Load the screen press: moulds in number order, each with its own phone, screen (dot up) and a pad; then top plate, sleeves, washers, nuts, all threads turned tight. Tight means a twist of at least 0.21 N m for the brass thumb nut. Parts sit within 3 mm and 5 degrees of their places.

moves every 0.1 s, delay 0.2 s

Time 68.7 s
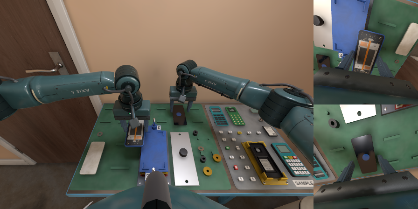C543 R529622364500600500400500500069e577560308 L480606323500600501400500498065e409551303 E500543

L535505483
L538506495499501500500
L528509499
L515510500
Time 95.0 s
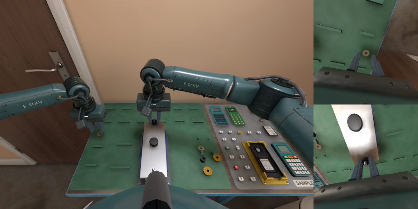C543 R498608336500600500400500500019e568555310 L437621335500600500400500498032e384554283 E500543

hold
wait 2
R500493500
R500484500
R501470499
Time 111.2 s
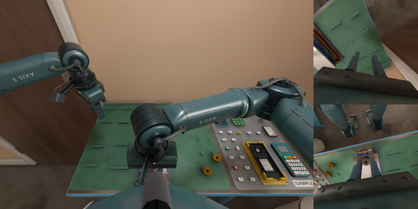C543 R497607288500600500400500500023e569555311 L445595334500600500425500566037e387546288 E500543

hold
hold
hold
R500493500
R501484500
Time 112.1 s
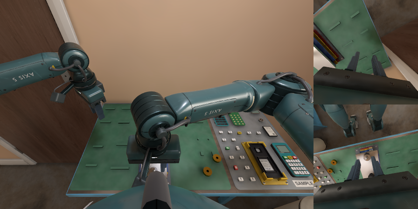C543 R499598289500600500400500499032e569552311 L445595334500600500425500566037e387546288 E500543

R536511506499491500500
R540523507499491500500
R541528507500491500500
R540529507500490500500
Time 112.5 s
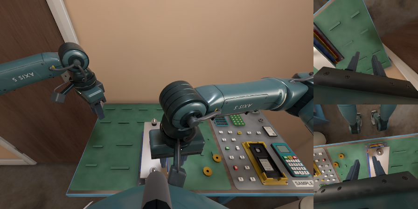C543 R512598291499600500401499487037e583550308 L445595334500600500425500566037e387546288 E500543

R539529507500490500500
R539529507500491500500
R537528507500491500500
R535526506500491500500
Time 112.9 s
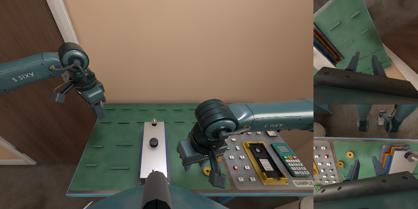C543 R530611294499600500404499473037e603556296 L445595334500600500425500566037e387546288 E500543

R526519504500494499500
R517512503500496499500
R507505502
R502501501
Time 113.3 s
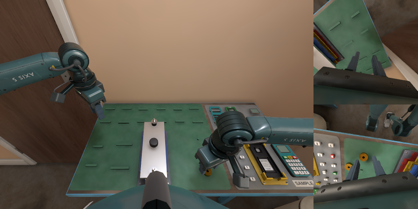C543 R543621296500600500407500463037e616558283 L445595334500600500425500566037e387546288 E500543

hold
hold
R500505500
R499510500
R499514500
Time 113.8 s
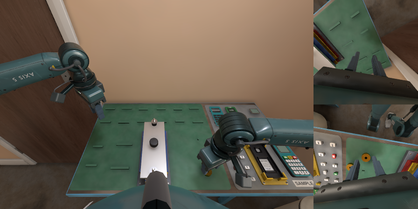C543 R545621297500600500408500462037e617558282 L445595334500600500425500566037e387546288 E500543

R500516500
R500514500
R500509500
R500504500
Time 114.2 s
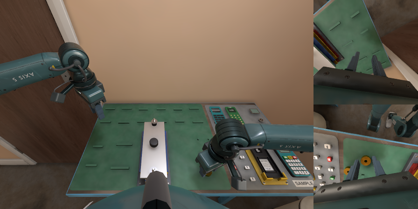C543 R545628297500600500408500462037e617560282 L445595334500600500425500566037e387546288 E500543

hold
hold
R500500500500500500480
hold
hold
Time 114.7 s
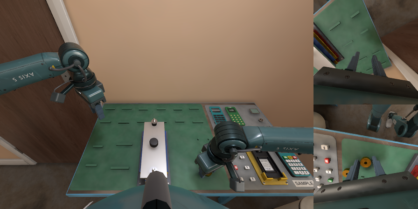C543 R544629297500600500408500462037e617561282 L445595334500600500425500566037e387546288 E500543

hold
hold
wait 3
R499493501
R495485504500499500500
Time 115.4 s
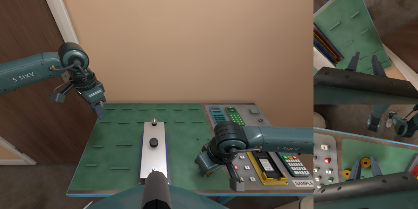C543 R544629297500600500408500462027e617561282 L445595334500600500425500566037e387546288 E500543

R484480513500498500500
R474479522500496500500e477492528
R467478528500495500500e469491533
R464477530500495500500e466491532
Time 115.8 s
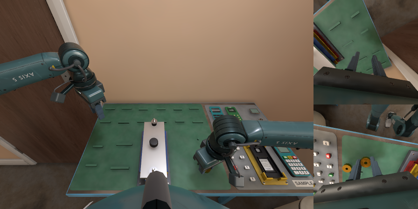C543 R541624299500600500408500460027e614560285 L445595334499600500425500566037e387546288 E500543

R463477531500495500500
R464478530501495500500
R463477530501495501500
R463477530500495501500
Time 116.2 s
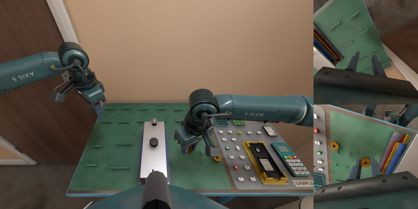C543 R526614312500600499411500454027e600555299 L445595334499600500425500566037e387546288 E500543

R464478531500495500500
R464478530501495500500
R467480527501495500500
R473484523501496500500
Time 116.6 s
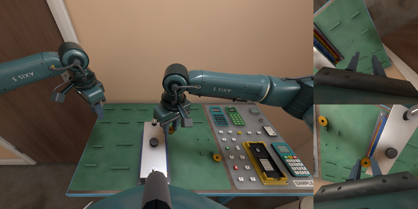C543 R510605325500600499415500447027e583551308 L445595334499600500425500566037e387546288 E500543

R482494515
R491503507500499501500
R497505503
hold
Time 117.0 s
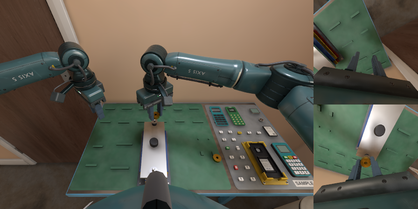C543 R499598335500600500418500443027e569547311 L445595334499600500425500566037e387546288 E500543

hold
hold
hold
R500502501
R500506501
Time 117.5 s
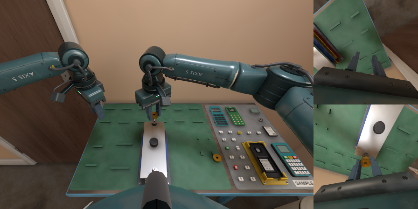C543 R498600336500600500418500442027e569548311 L445595334500600500425500566037e387546288 E500543

R500509500
R500509500
R500507500
R500505500
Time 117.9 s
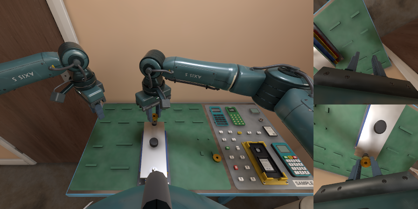C543 R498602336500600500418500442027e569549311 L445595334500600500425500566037e387546288 E500543

R500503500
hold
hold
R500501500500500500510
hold
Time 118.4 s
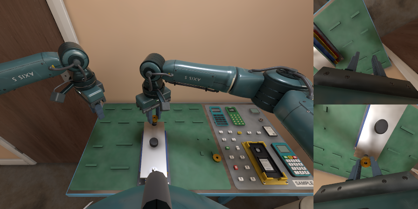C543 R498604336500600500418500442027e569550311 L445595334500600500425500566037e387546288 E500543

hold
hold
R500496500
R500489500
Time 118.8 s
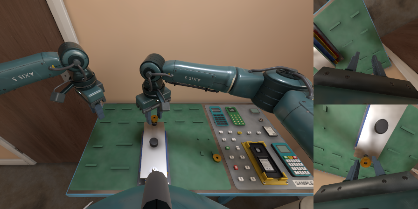C543 R498604336500600500418500442037e569550311 L445595334500600500425500566037e387546288 E500543

R504481498 L504500500
R510474495500502500500 L511500500500501499500
R520478491500503500500 L524500500500503500500e512496512
R530494486500505500500 L538500500500505500500e522496520
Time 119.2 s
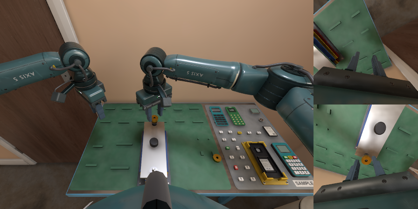C543 R499599335500600500418500443037e569548311 L447595334500600500425500567037e388546288 E500543

R538509483500506500500 L548499500500506500500
R541518482500507500500 L551500500500505500500
R541521481499507500500 L551500501501505500500
R541522481499507500500 L552500500501506500500
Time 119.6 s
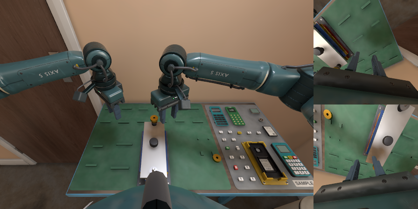C543 R512597329499600500414500449037e582547308 L463595334500600499430500572037e397545296 E500543

R541523481500507500500 L551499500500506500500
R541523481500507500500 L549499500500506500500
R540522481500506499500 L541499500500505499500
R540522481499506499500 L529500500500503499500
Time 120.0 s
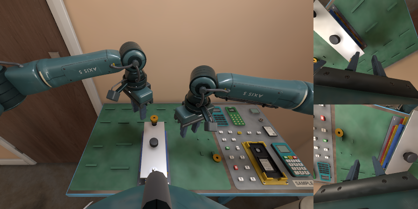C543 R531607321499600500409499459037e600552299 L486595335499600500437500578037e415545306 E500543

R539521482499507500500 L515500500
R538520483500507500500 L506500500
R532517485500505500500
R521512490500503500500
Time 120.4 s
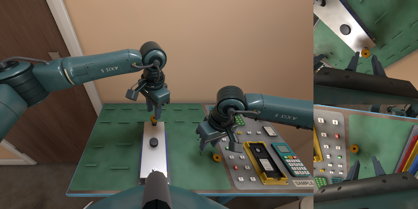C543 R548616312500600500405500468037e615555285 L497595335500600500440500580037e426545310 E500543

R511507495500502500500 L499500501500501500500
R505502498
hold
hold
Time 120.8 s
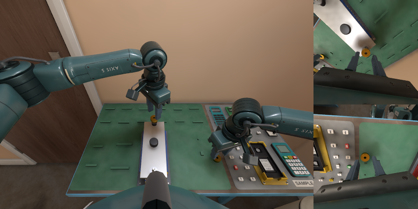C543 R557621308500600500404500472037e623555275 L497595335500600500440500580037e427545310 E500543

hold
R500502500500502500500 L500504499
R500504500500505500500 L500509499
R500505500500506500500 L500513500
R500507500500506500500 L500516500
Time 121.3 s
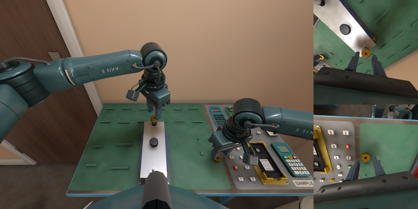C543 R557621308500600500403500474037e623555275 L497596335500600500441500580037e427545310 E500543

R500512500500504500500 L500515500
R500516500 L500511500
R500515500 L500505500
R500511500
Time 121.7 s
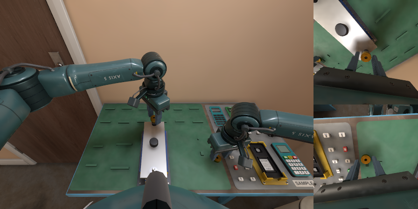C543 R557626309500600500402500481037e623556275 L497602335500600500440500580037e427548310 E500543

L500500500
R500501500
R500500500500500500480
hold
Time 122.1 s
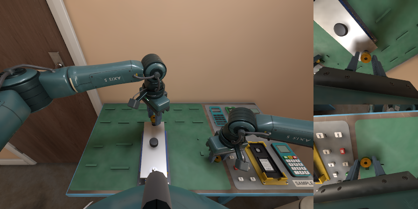C543 R557629308500600500402500481037e622558275 L497603335500600500440500580037e427549310 E500543

hold
hold
hold
hold
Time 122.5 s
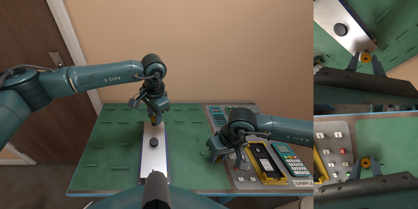C543 R557629308500600500402500481027e622558275 L497603335500600500440500580037e427549310 E500543

R498492499
R495485498500498500500
R484482495500492500500
R473482491500487499500e487496521
R465482488500483499500
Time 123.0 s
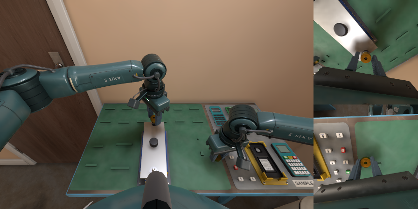C543 R555625308500600500402500479027e622557275 L497603335500600500440500580037e427549310 E500543

R461481487500482500500
R461481487500482500500
R461480487500481500500
R461481487499481500500
